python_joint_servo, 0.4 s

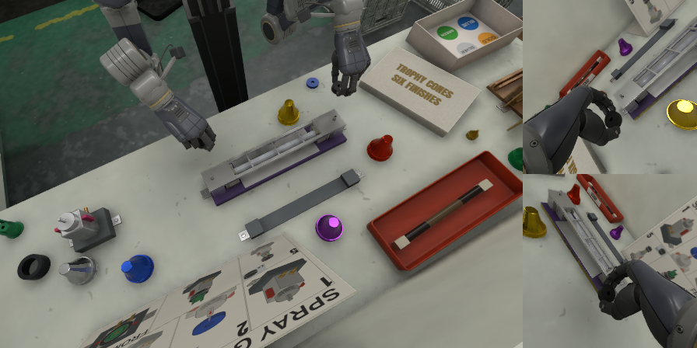R joints 41 10 -42 124 26 -98 -22, 393 -136 119, 0 0 -100, 81 59 0, 28, tips 15 24 124, 24 67 125, 7 68 125, -10 40 59, -21 39 53. L joints 47 -3 -23 135 13 -98 -18, 355 261 125, 0 0 -100, -100 0 0, 28, tips 15 -24 124, 24 -67 125, 6 -68 125, -9 -40 60, -21 -40 54. Torso joints 704. Base. Camera 785 -64 697, -40 7 -92, 30 95 -5
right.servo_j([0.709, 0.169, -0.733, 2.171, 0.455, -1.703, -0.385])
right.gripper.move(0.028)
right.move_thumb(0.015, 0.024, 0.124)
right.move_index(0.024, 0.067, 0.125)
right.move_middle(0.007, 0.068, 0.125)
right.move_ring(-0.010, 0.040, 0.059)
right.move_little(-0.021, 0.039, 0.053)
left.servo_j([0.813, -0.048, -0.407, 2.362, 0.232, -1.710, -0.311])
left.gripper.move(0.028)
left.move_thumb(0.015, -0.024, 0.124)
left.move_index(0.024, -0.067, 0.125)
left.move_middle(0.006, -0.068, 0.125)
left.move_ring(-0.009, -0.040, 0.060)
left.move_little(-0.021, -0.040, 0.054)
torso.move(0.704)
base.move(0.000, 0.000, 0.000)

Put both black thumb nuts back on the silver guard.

right.servo_j([0.647, 0.452, -0.720, 1.911, 0.658, -1.636, -0.385])
right.gripper.move(0.013)
right.move_thumb(0.017, 0.044, 0.118)
right.move_index(0.022, 0.058, 0.123)
right.move_middle(0.006, 0.058, 0.121)
right.move_ring(-0.010, 0.041, 0.057)
right.move_little(-0.021, 0.041, 0.051)
left.servo_j([0.768, 0.156, -0.436, 2.186, 0.434, -1.752, -0.414])
left.gripper.move(0.014)
left.move_thumb(0.016, -0.038, 0.121)
left.move_index(0.023, -0.061, 0.124)
left.move_middle(0.006, -0.060, 0.123)
left.move_ring(-0.010, -0.041, 0.057)
left.move_little(-0.021, -0.040, 0.052)
